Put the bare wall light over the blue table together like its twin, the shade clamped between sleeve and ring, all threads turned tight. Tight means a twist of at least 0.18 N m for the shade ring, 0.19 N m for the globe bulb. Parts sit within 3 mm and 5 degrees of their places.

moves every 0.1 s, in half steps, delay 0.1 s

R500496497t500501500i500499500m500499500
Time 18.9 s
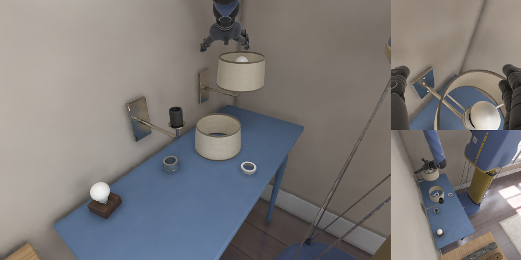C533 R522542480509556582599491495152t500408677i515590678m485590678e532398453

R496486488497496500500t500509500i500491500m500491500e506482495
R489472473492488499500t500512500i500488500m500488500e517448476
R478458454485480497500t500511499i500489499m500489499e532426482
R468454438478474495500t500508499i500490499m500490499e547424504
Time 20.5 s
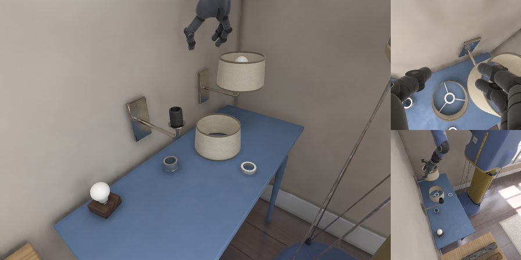C533 R501532449482582554590492543073t500450677i515545678m485545678e549376462

Rt500512499i500489499m500489499
R502496493t500503500i500498500m500498500
Rt500512498i500493499m500493499
Rt500498500i500505500m500505500
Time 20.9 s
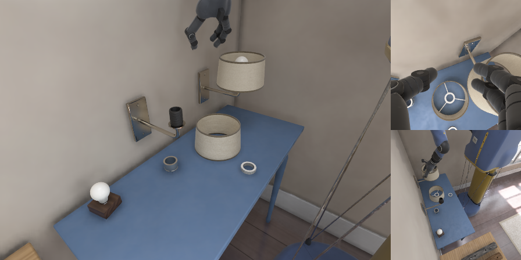C533 R502531449482582554590492543059t500457676i515539678m485539678e549376461

hold
hold
hold
B494501503
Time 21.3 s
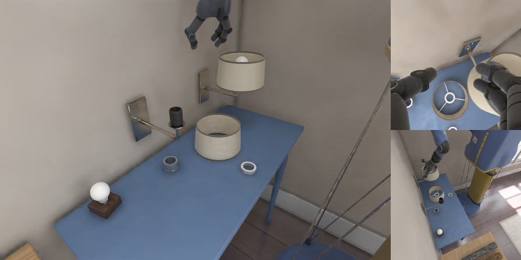C533 R502531449482582554590492543065t500455676i515543678m485543678e549376462

B483502509
B470502515
B459503521
B449504526
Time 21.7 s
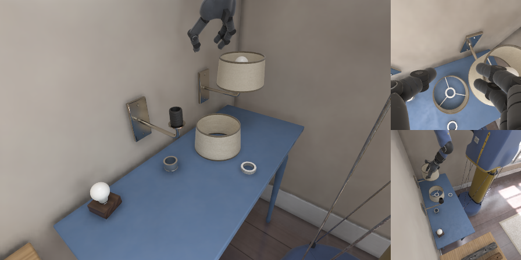C533 R505532440480583553588491546066t500455676i515543678m485543678e552376455

B441505530
B436505532
B434505533
B434505534
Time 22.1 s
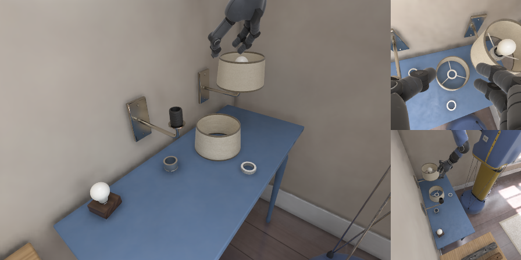C533 R521531411475582551583492555066t500455676i515543678m485543678e567376430

B436505533
B441505530
B449504525
B459503521
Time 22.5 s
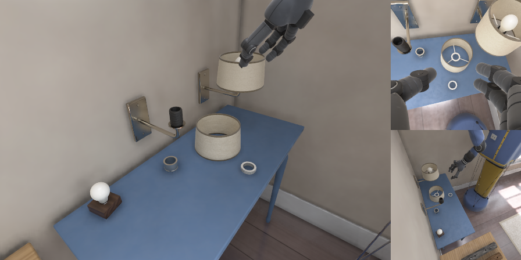C533 R537531387470582549578492562066t500455676i515543678m485543678e580376410

B470502515
B482502509
hold
hold
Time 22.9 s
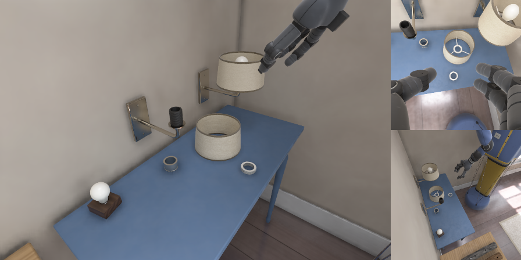C533 R543531380469582548576492564066t500455676i515543678m485543678e585377404

hold
hold
hold
hold
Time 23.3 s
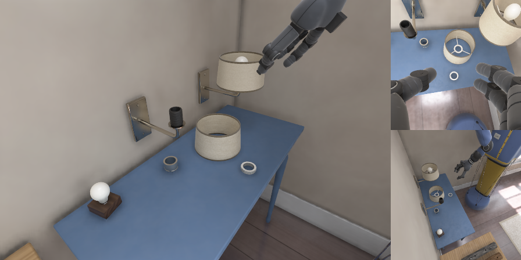C533 R542532380469582547576492564066t500455676i515543678m485543678e585376404

hold
hold
hold
hold
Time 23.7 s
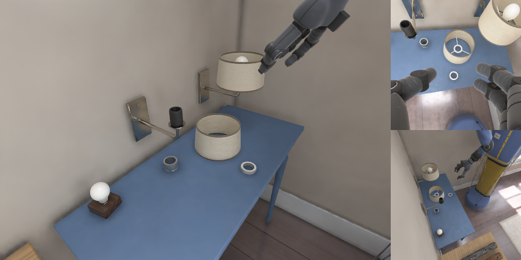C533 R542532380469582547576492564066t500455676i515543678m485543678e585376404

R484518500504496502500
R467540504511490504500
R449564507515484506500
R438576509516482507500e446576449
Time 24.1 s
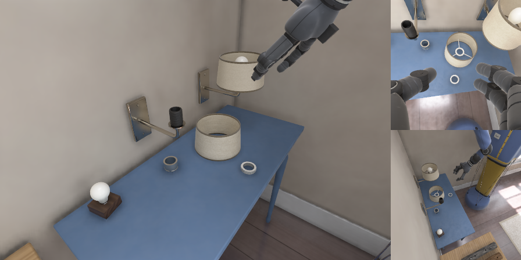C533 R536539381464579550572489568066t500455676i515544678m485544678e579384399

R433584510518480509500
R435586509519480511500
R438588509517480512500
R441588509517480515500
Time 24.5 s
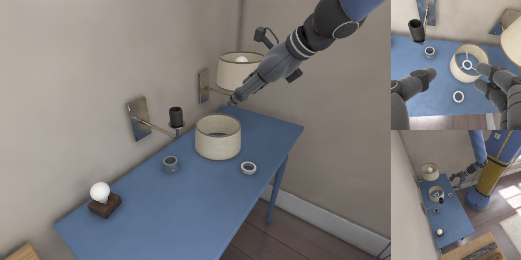C533 R521557384453570554564484575066t500455676i515544678m485544678e568402388

R442590511515480516500e457624491
R445594508515480516500e460646524
R448598511514480517500e469654541
R451600509512480518500e477658539
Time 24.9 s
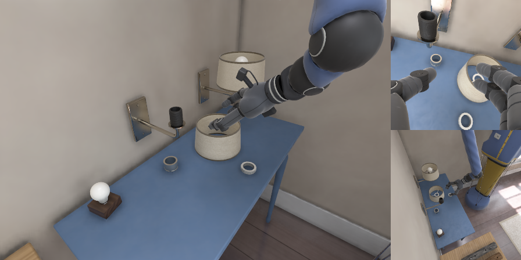C533 R508577386440559554555481582066t500455676i515544678m485544678e561429389

R457600507512480518500e487656538
R463602504512480518500e493654536
R468606502509480518500e506650536
R471608503508480519500e514646540
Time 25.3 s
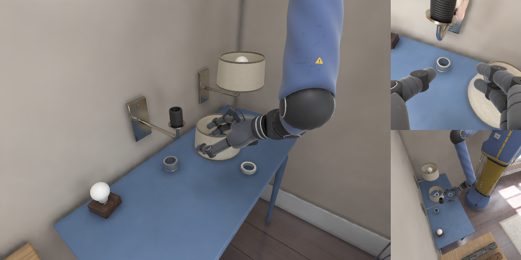C533 R499598387427548550546480587066t500455676i515544678m485544678e559460396

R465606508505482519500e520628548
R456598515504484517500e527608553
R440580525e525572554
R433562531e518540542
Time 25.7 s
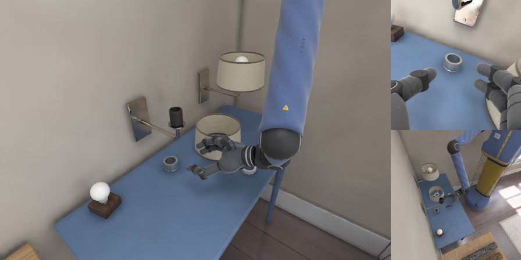C533 R491617389419538545541481589066t500455676i515544678m485544678e563480404

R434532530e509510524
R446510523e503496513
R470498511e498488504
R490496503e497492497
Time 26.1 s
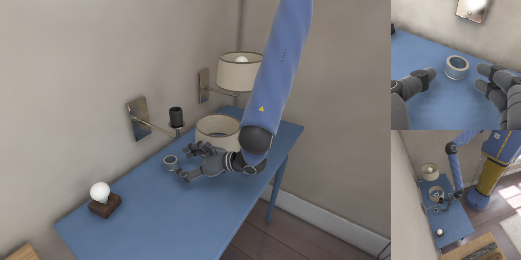C533 R478624396419537545541482590066t500455676i515544678m485544678e567487412

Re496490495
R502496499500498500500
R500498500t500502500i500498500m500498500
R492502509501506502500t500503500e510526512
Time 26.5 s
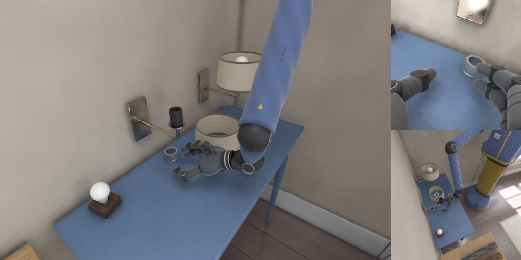C533 R478624396418537543539482590066t500455676i515543678m485543678e566486411

R482506522501514504500t500501500e523554528
R475514536501518504500e529566533
R470514542504514505500e523556515
R470512542503508503500e515536509
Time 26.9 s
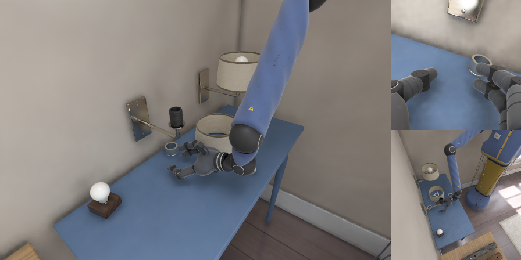C533 R473626402422535552549482586063t500456676i515542678m485542678e570494417

R471510534e508520504
R474506528e509514511
R479504522e509512511
R489502512e505512503
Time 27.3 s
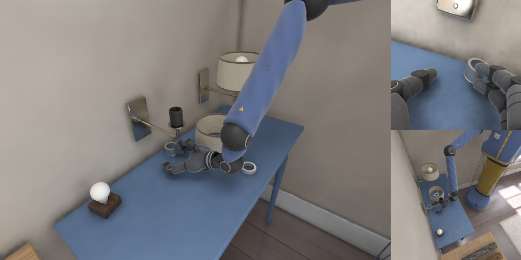C533 R467629410423534554551481584063t500456676i515542678m485542678e574500420

hold
hold
R502496499t500503500i500497500m500497500
R502496499t500511500i500489500m500489500
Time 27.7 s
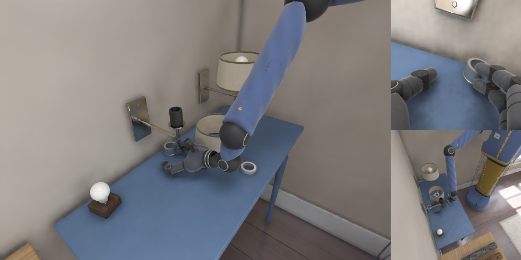C533 R466629410423534554551482584062t500457676i515542678m485541678e574500421

Rt500502500i500499500m500499500
Rt500507499i500495500m500495500
Rt500511498i500492499m500492499
Rt500504500i500496500m500496500
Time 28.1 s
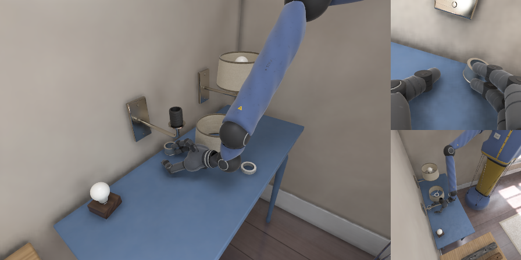C533 R466629410423534554550482584046t500466676i515534678m485534678e574500421

Rt500502501i500496500m500496500
Rt500502500i500498500m500498500
Rt500500501i500499501m500499501
Rt500503500i500498500m500498500
Rt500498500i500500501m500500501
Rt500499500
Rm500501500
hold
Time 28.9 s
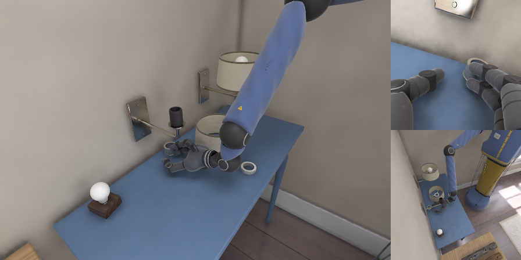C533 R466629410423534554550482584040t500468676i515531679m485531678e574500421

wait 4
R503478495499494508500
R502460493498490514500
R496448498498486520500
R485448504498486520500t500496500i500504499m500504500e488462502
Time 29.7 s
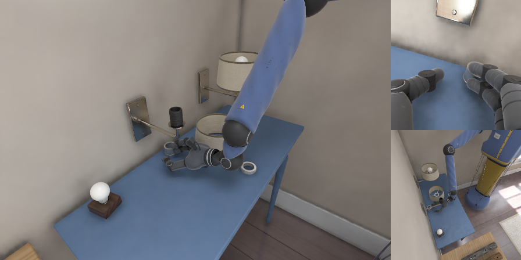C533 R466625410419531550548485586040t500468676i515531679m485531678e572496422

R471460518496490511500t500487500i500512499m500512500e497474513
R464480534496496498500t500487500i500513500m500513500e507488525
R464490539493500485500i500510500e515492542
R478496536491500473500e526494564
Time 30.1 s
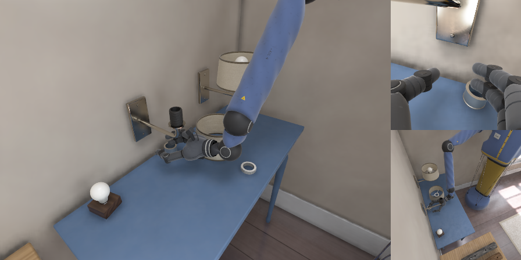C533 R459617414414527544543490590062t500457676i515541678m485541678e573489427

R490492529489498468500e533488576
R502492522487496464500e536492574
R510490515484496464500e538494570
R514488512484494464500e537496565
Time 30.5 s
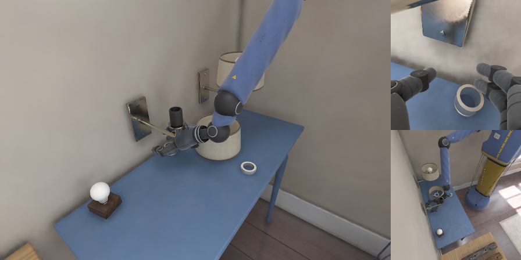C533 R458617420423549541540488591067t500455676i515544678m485544678e580486443

R518488509482494465500e535502556
R518488509481494467500e527494543
R518490509481494467500e517488527
R515490509481494467500e506484513
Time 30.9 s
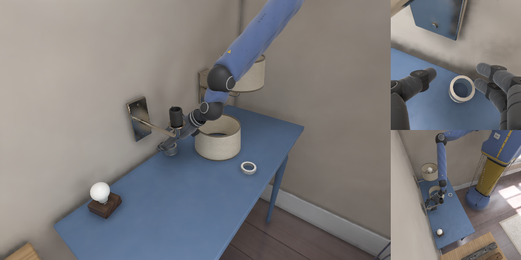C533 R461617423436571530534490594067t500455676i515544678m485544678e586484453

R513496510479494468500
R510500512479496468500
R507502512482498474500
R502500509487500480500
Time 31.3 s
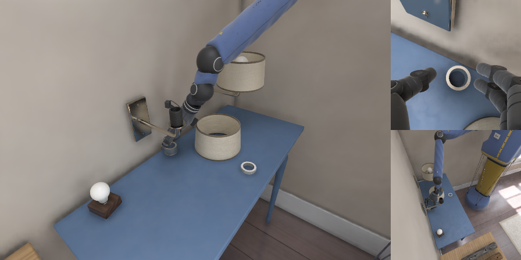C533 R464617425453586517529497596067t500455676i515544678m485544678e586481454

R501500504491500489500
hold
hold
hold
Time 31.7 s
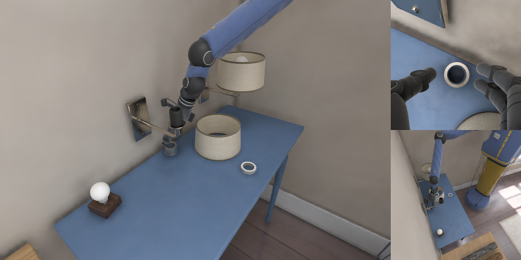C533 R464618426458590512529501596067t500455676i515544678m485544678e586481453

R500516500
R498534501t500504500i500497500m500497500
R500542500t500502500
R500536500t500504500i500496500m500496500
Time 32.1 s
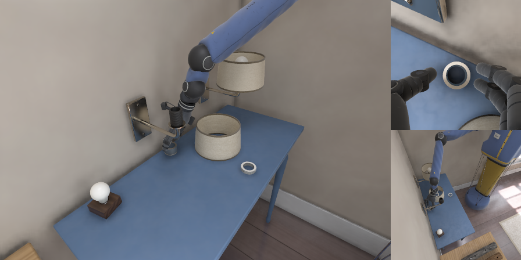C533 R464624426459590512529501596063t500457676i515543678m485542678e585486451

R502530499t500500501i500499500m500499500
R503524497t500499500
R503512497t500499500
hold
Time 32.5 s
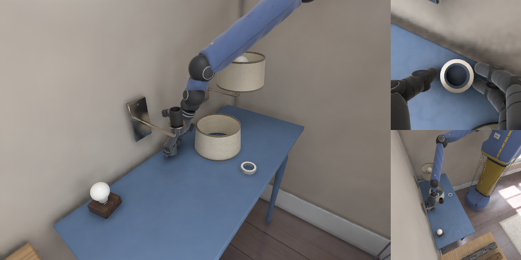C533 R464629426459590512529500596062t500457677i515541678m485541678e584489449

hold
Rt500508500i500492500m500492500
Rt500512500i500488500m500488500
Rt500512500i500488500m500488500
Ri500494500m500493500
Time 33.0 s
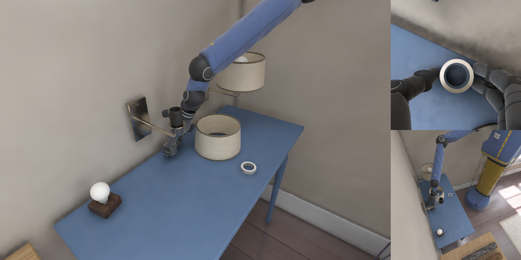C533 R463629426459590512529500596047t500464677i515534678m485534678e584489449

Rt500504498i500498499m500498499
Rt500508497i500494498m500495498
Rt500512496i500492497m500492497
hold
Rt500512497i500490498m500490498
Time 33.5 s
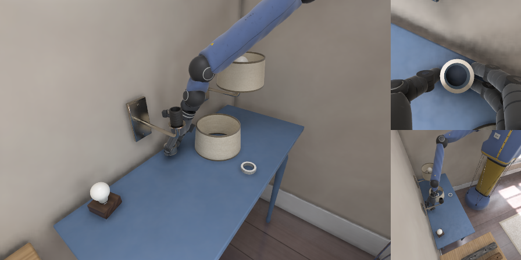C533 R463630426459590512529500596046t500466676i515534678m485534678e584489449

R502496499
hold
hold
R502474499
R502452499
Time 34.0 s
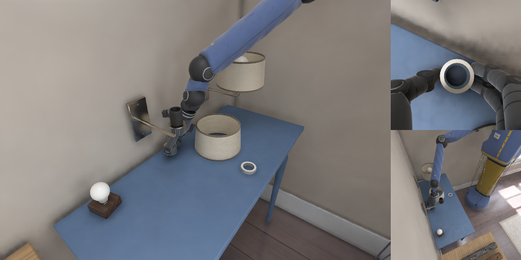C533 R464628426459590512529500596046t500465676i515533678m485534678e585488449

R503438497
R512438496
R519426492502498499500
R527416491
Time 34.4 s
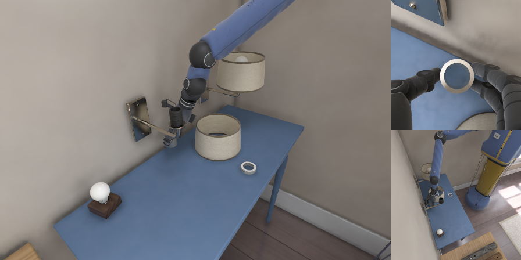C533 R465615426458590512528500596046t500465676i515533678m485534678e587479455

R521402491500496500500
R513392494499492498500
R505386496499490498500
R502384496499492498500
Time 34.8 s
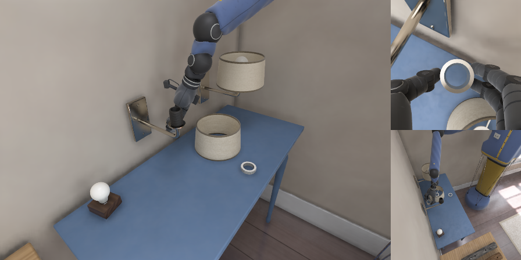C533 R468594425457590510524500597046t500465676i515533678m485534678e591466463

R502386490500492497500
R505386481502492499500
R508392465502492499500
R511398450499492498500
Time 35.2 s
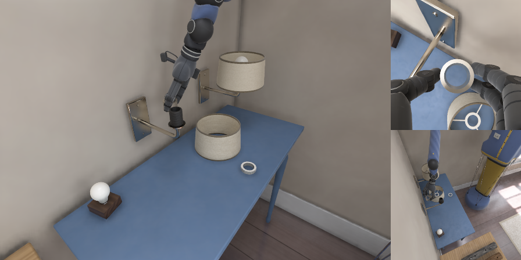C533 R469571421457590508518500598046t500465676i515533678m485534678e593452467

R516410433499490498500
R519422421502490499500e489458483
R521434408502492499500e482462474
R523446402500492497500e478468469
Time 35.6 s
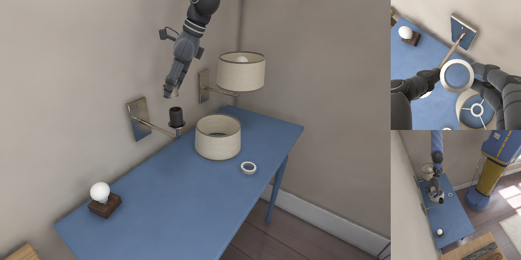C533 R472556409456590506512500599045t500465676i515533678m485534678e593445466

R523464404499492498500
R521482414500494500500
R515506439500496500500
R510522464
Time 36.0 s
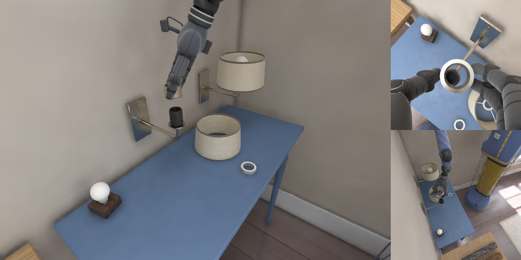C533 R477551389456590504507500600045t500465676i515533678m485534678e588440459

R506522482499498498500
R504508492
hold
hold
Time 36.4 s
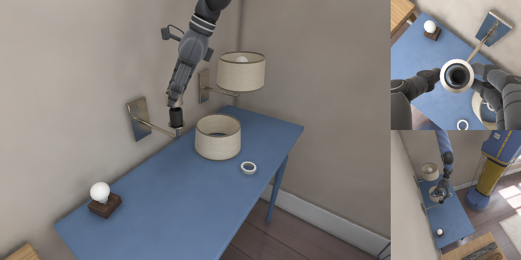C533 R477554388457590503507500600045t500465676i515533678m485534678e587442458

hold
R503514503
R503530507
R504538505
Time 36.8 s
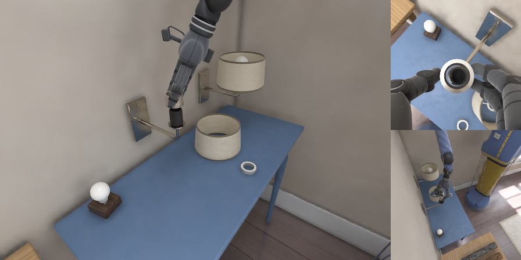C533 R478558388457590503507500600045t500465676i515533678m485534678e587444459

R501530502
R503530497
R502528496
R502528496
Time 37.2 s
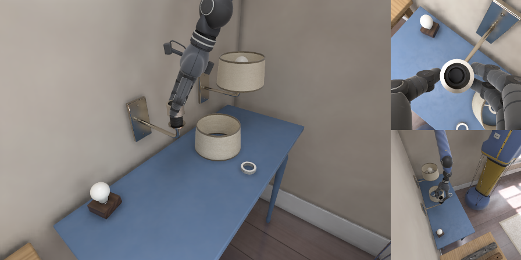C533 R478565389457590503506500600045t500465676i515533678m485534678e586448459

R500528497
R503530497
R503528497
R502516499
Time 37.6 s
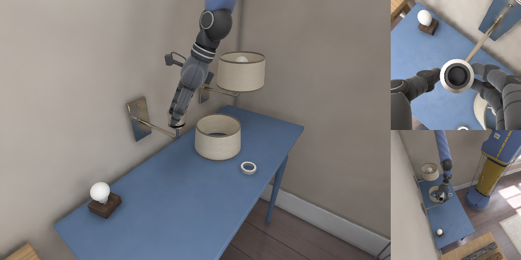C533 R478571389457590503507500600045t500465676i515533678m485534678e586451458

hold
hold
R503500497500504500500t500509498i500493498m500493499
R503500497500508500500t500503500i500497500m500498500
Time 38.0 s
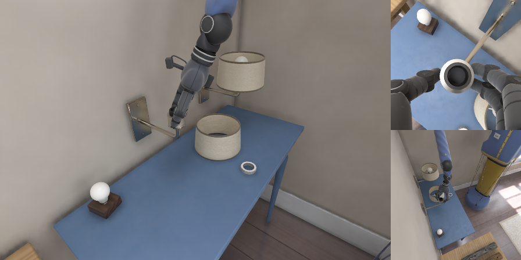C533 R478572389457590503507500600046t500465676i515533678m485534678e586453458

R503496497t500499500i500501500m500501500
R502490499t500498500i500502500m500502500
R503472500500498500500t500497500i500503500m500503500
R504448502502496499500t500496500i500504500m500504500
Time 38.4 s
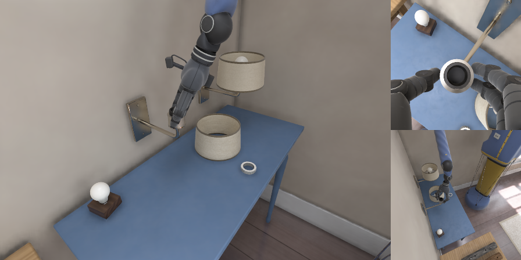C533 R478570389457590504509500600050t500463677i515536678m485536678e586452458

R509432505502506496500t500496500i500504500m500504500e500458497
R514428512504522492500i500504500
R523436522505534491500t500494500i500507500m500506500
R530450535504538489500
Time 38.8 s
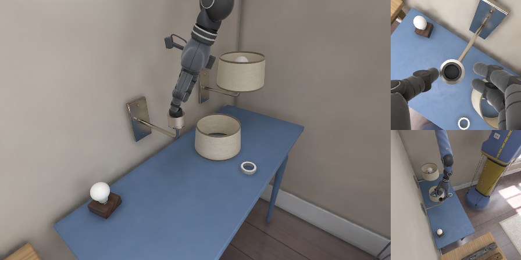C533 R480558391460591509518499598058t500459677i515540678m485539678e586444457

R538472547504538489500i500504500
R543490553504536486500
R544506555504536486500e496476488
R543516553503538487500e493474485
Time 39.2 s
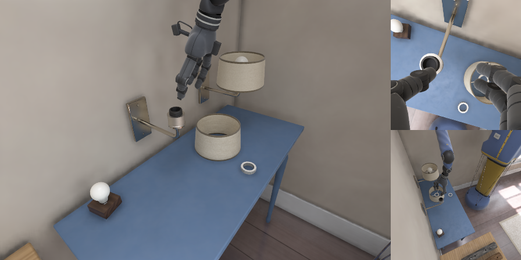C533 R489555403473594520546494589067t500455677i515544678m485544678e586438457

R540522550503538487500e493488488
R542526549500538487500e493488488
R542532549500536487500e494500492
R539534548500536487500e495516497
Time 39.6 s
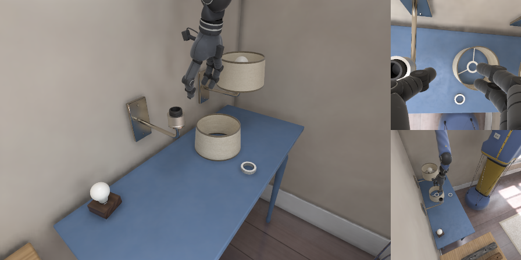C533 R498560414486596525567490574067t500455677i515544678m485544678e586435455

R536542545498536488500e491516492
R533546541498536488500e490514488
R526554533498536488500e487532487
R520562522497536490500
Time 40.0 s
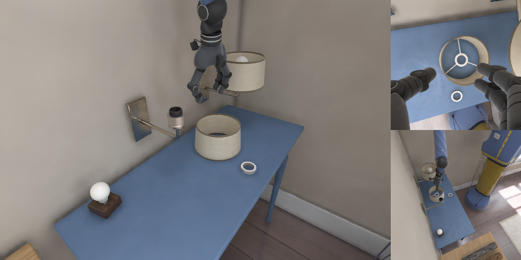C533 R505571424501597525583485554067t500455677i515544678m485544678e584438454

R511566514497536490500
R508572509495534491500e473558470
R512578511497524493500e479546474
R517578517497516497500e490546488
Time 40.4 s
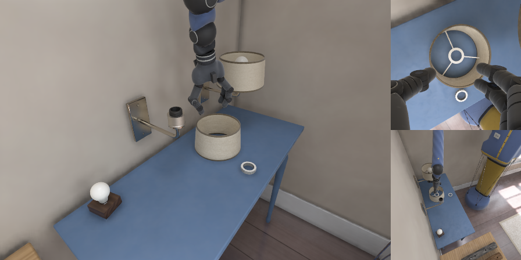C533 R506584426513597521592481535067t500455677i515544678m485544678e581447452

R523570522e501550507
R520542525e507530512
R515522516e503520507
hold
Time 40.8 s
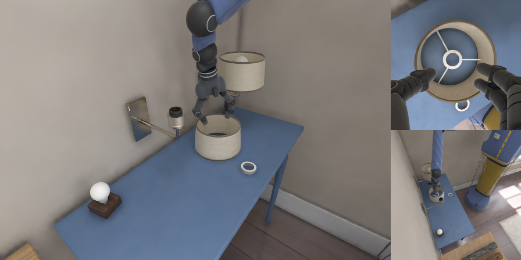C533 R510598432515597519593480531067t500455677i515544678m485544678e582455452

R502496496500500500500
hold
R502502499i500499500
R505520503495498504500
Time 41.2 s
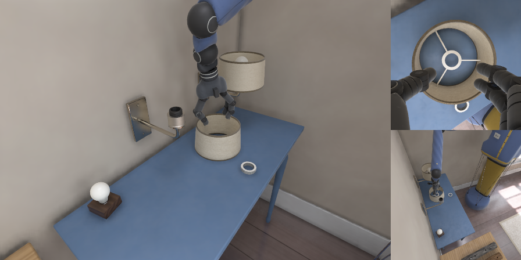C533 R510598431515597519593480531067t500454677i515544678m485544678e582455452

R509542508489498509500
R513562513484498513500
R513572513481498515500t500501500
R512572508481498515500
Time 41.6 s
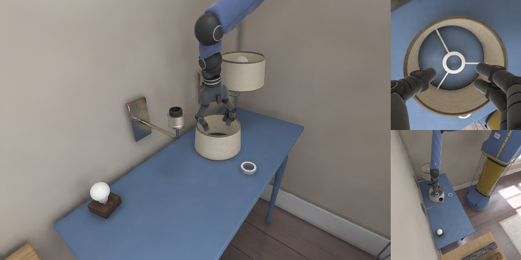C533 R512611434508599510593489534067t500454677i515544678m485544678e588463461

R508564507483500514500
R504552502488500510500
R504542499491500508500
R500532497
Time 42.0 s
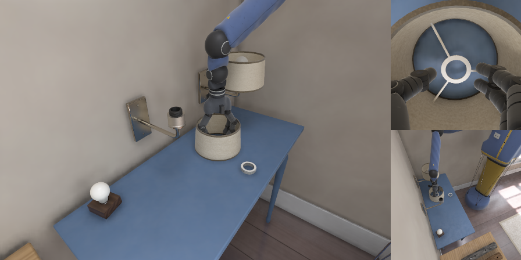C533 R513622434502600501594498535066t500455677i515543678m485544678e593470466

R502528499
R500516497
R503504497501500502500
hold
